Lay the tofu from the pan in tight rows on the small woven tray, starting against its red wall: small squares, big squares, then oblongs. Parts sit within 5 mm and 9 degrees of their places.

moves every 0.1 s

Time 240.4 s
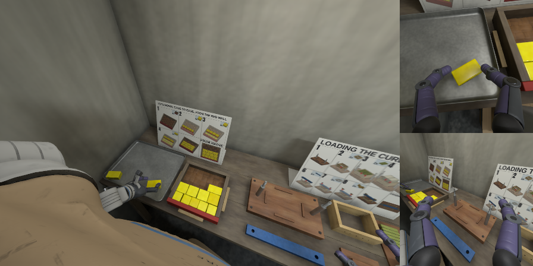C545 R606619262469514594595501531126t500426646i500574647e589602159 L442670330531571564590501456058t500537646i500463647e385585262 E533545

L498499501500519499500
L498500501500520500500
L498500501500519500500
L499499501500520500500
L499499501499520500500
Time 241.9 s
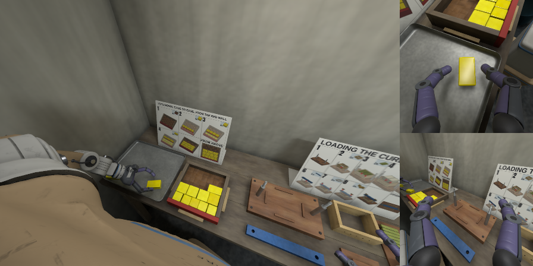C545 R606619262469514594595501531126t500426646i500574647e589602158 L441672331571570506508500400058t500537646i500463647e385573295 E533545

hold
hold
L500498499
hold
L501498499
hold
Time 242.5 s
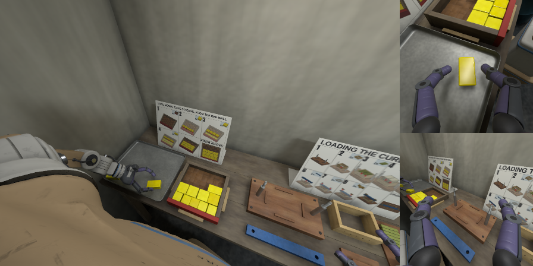C545 R606619262469514594595501531126t500426646i500574647e589602159 L442672331571570505507500400058t500537646i500463647e385573296 E533545

L501498499
hold
hold
hold
L499507498t500495500i500505500
L499515498
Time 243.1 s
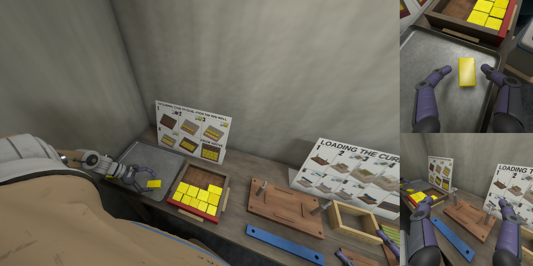C545 R606619262469514594595501531126t500426646i500574647e589602159 L441673331571571505507500400056t500536646i500464647e386574296 E533545

L500514498t500495500i500505500
L500509499500499500500t500495500i500505500
L500504499t500494500i500505500
Lt500494500i500505500
L500499499t500494500i500505500
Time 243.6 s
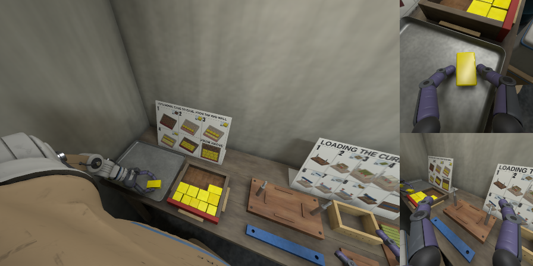C545 R606619262469514594595501531126t500426646i500574647e589602159 L442678331571570506508500400039t500527646i500471647e389578295 E533545

Lt500494500i500505500
Lt500499500i500501500
Lt500496498i500506498
L500497499t500493497i500511497
L500488499t500490497i500514496
L501477499
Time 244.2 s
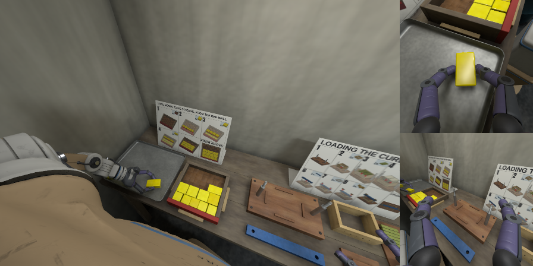C545 R606619262469514594595501531126t500426646i500574647e589602159 L442676331571570506508500400033t500524646i500474646e388577295 E533545

L511468500500502500500
L524466502500504500500i500514496
L537475504500508499500
L547485505500511499500
L552491507500513500500
